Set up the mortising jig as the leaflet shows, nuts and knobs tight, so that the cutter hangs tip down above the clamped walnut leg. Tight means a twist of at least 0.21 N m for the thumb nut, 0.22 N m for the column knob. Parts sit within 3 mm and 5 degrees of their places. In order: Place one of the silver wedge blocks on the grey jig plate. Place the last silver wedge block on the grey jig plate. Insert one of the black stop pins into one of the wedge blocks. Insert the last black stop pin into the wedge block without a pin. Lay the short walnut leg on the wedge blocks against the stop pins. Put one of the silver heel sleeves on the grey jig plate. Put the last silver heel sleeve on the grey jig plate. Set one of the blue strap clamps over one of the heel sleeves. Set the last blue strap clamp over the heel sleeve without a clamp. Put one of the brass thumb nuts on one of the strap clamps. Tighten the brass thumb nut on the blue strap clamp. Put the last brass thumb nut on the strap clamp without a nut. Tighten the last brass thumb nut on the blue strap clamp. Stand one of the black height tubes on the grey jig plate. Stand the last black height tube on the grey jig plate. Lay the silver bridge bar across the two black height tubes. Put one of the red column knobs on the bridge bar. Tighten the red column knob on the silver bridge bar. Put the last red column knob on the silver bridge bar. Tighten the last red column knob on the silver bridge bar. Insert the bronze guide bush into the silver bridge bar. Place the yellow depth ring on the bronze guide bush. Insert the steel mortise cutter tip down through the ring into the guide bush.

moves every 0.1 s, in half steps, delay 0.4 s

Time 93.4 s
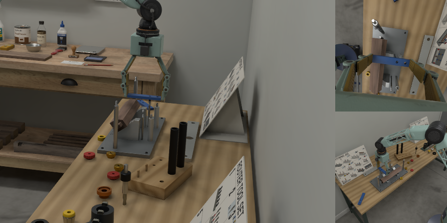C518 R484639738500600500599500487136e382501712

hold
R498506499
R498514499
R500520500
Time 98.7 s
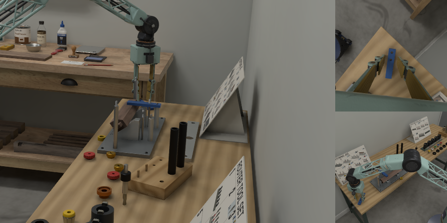C518 R480665826500600500589500546048e391535763

hold
R500500500500500500460
R500500500500500500460
R500500500500500500460
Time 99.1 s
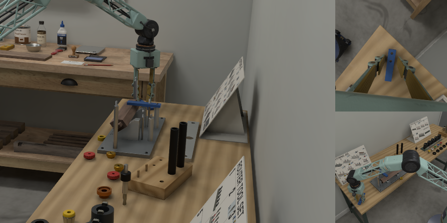C518 R480670826500600500589500546048e392536764

hold
R500500500500500500464
hold
hold
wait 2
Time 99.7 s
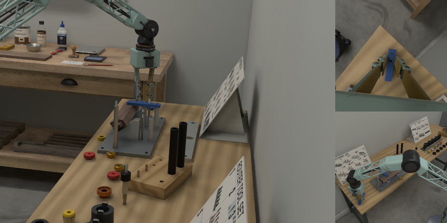C518 R480670826500600500589500546027e392536764

hold
R500490500
R500474500
R500444500
R500420500
R500396500
R500384500
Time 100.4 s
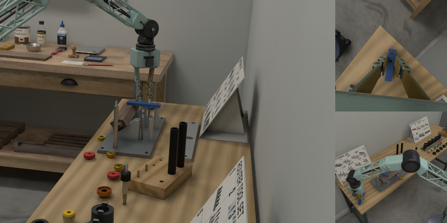C518 R480669826500600500589500546027e392536764

R500380494
R500380487499506502500
R501390467499516502500
R502406444499528502500
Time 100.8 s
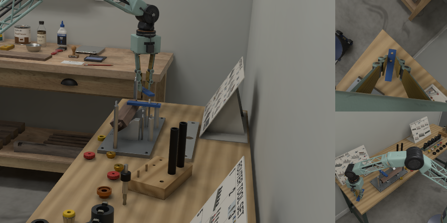C518 R480653826500600501589499546027e389530761

R506430416500542500500
R507450393500552500500
R506472382499556502500
R505484379497558503500
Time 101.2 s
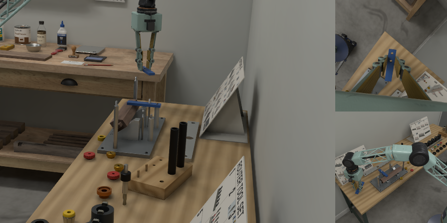C518 R480625821500600500593500538027e384522756

R507490377496558502500
R507490377496558502500
R505488379496560502500
R505490379496560502500
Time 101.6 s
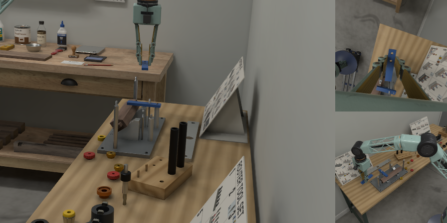C518 R481616798501600502600499498027e380510742

R505490379496558502500
R507490377497558500500
R507488377497560500500
R505490379496560502500
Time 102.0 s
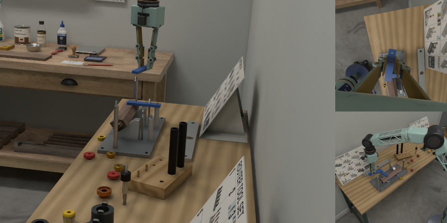C518 R482614771500600502589501454027e377502727

R505490379496558502500
R507492380496558502500
R505492379496558502500
R506500382496558502500
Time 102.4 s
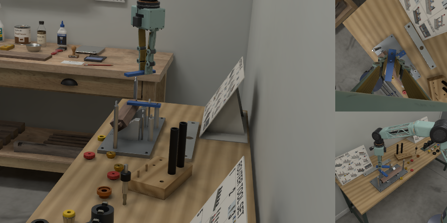C518 R484612744501600502558501419027e374496713

R504520396496550502500
R504544417496540502500
R504566446494526500500
R502572470496516499500
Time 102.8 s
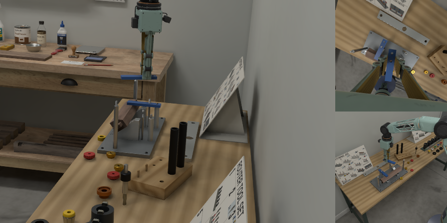C518 R485611717500600502517502401027e373493700

R501562490
R500544497
R499528502
R500514503
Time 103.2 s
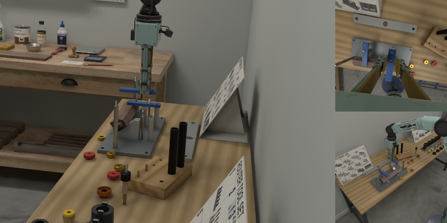C518 R486622701500600501489501401027e375494692

hold
R500500500
hold
hold
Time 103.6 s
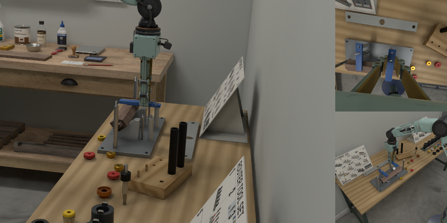C518 R486632700501600500488500401027e379497693

R500506500502500501500
R500514500
R500520500
R500518500
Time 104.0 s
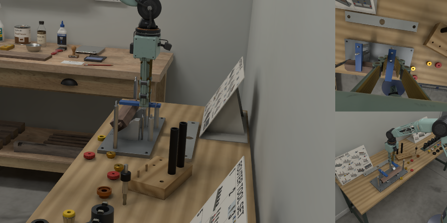C518 R486632700501600500488500401027e379497693

R501516498
R500510500
R500504500
hold
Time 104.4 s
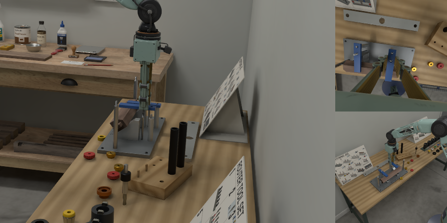C518 R486636700500600500488501401027e380498692

hold
hold
R500506500
R500514500
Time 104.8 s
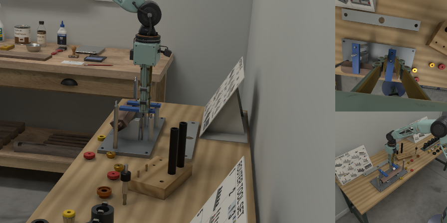C518 R486638700500600500488500401027e381499692

R500520500
R499520502
R499518502
R500512500
hold
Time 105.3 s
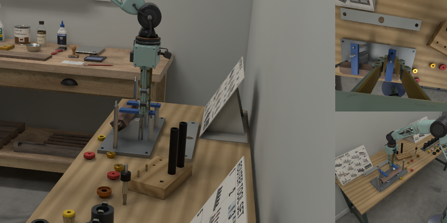C518 R486640700500600500488500401027e382499692

hold
R500504500500500500514
R500504500500500500512
hold
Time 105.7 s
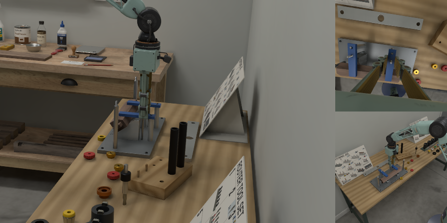C518 R486643700500600500488500401027e384500693

hold
hold
hold
R500494500
R500482500
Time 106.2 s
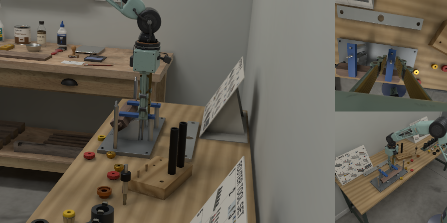C518 R486644700500600500488500401040e384501693

R498464496500498500500
R496444489500494500500
R492436472500486500500
R487442450499472502500
R481460424499456502510
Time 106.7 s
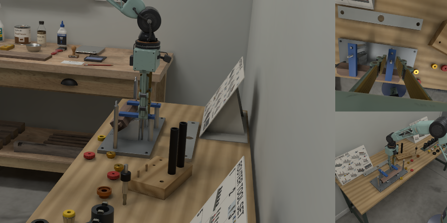C518 R486642700500600500488500401040e383500693

R473478402500444503500
R471488389502438501500
R469492388499438502500
R469494390497438500500
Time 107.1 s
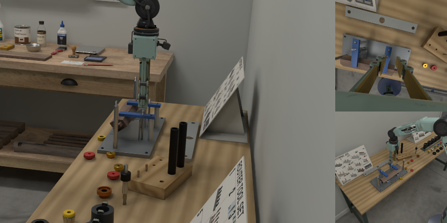C518 R484630694501600500500500400040e377495689

R471494392497440500500
R469502390496440502500
R471520397496442502500
R477544410496448502500
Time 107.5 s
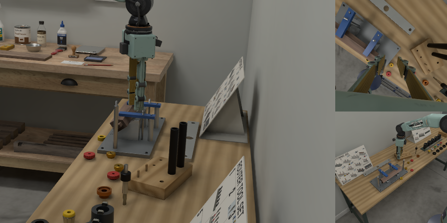C518 R478626671501600501544501410050e371491678

R481570432497462500500
R489590457497476500500
R495600478494488500500
R500596494
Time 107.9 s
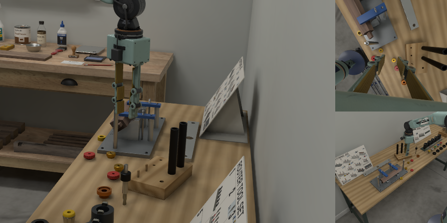C518 R472627647500600502580501440050e368490668

R499580502496500499500
R499560502
R500538503
R500522503
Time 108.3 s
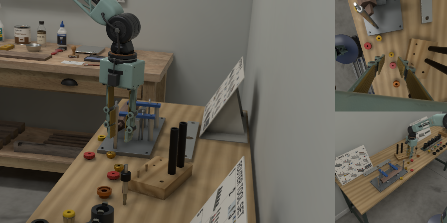C518 R469645636500600502591501458050e374496661

hold
hold
hold
hold
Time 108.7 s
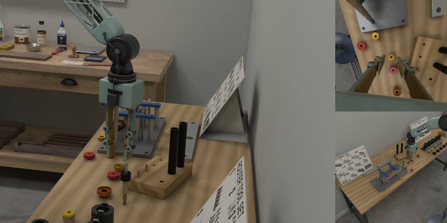C518 R469659636499600500591501458050e380500660

R500510500
R500520500
R502534501
R500538500
